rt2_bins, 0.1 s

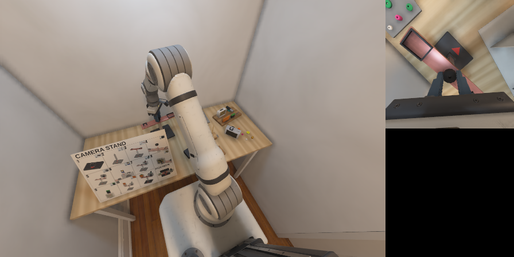R 624 104 174, 1 1 -100, -84 55 0, 27. Base. Camera -5 121 774, 59 -25 -77, -38 -92 0

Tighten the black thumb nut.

0 128 128 128 128 128 128 255 128 128 128
